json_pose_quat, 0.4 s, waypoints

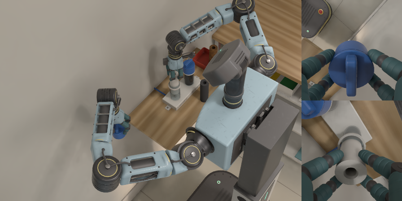R 433 -134 1022, 6 6 -100, -82 57 -2, 18, tips 19 -18 130, 19 16 131, -19 16 130, -19 -18 130. L 422 246 1065, 0 0 -100, 76 65 0, 41, tips 19 28 131, 19 -29 131, -19 -29 131, -19 28 131. Base. Camera -308 690 2407, 43 -38 -82, -76 -65 -10
{"right": {"position": [0.433, -0.134, 1.022], "rotation": [0.041, -0.466, 0.884, 0.011], "gripper": 0.018, "thumb": [0.019, -0.018, 0.130], "index": [0.019, 0.016, 0.131], "middle": [-0.019, 0.016, 0.130], "ring": [-0.019, -0.018, 0.130]}, "left": {"position": [0.422, 0.246, 1.065], "rotation": [0.002, -0.420, -0.907, -0.001], "gripper": 0.041, "thumb": [0.019, 0.028, 0.131], "index": [0.019, -0.029, 0.131], "middle": [-0.019, -0.029, 0.131], "ring": [-0.019, 0.028, 0.131]}, "base": [0.000, 0.000, 0.000]}

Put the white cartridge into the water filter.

{"right": {"position": [0.432, -0.134, 0.980], "rotation": [0.042, -0.466, 0.884, 0.011], "gripper": 0.003, "thumb": [0.019, -0.007, 0.126], "index": [0.019, -0.003, 0.123], "middle": [-0.019, -0.002, 0.123], "ring": [-0.019, 0.001, 0.123]}, "left": {"gripper": 0.027, "thumb": [0.019, 0.014, 0.128], "index": [0.022, -0.005, 0.124], "middle": [-0.016, -0.006, 0.124], "ring": [-0.016, 0.005, 0.124]}}
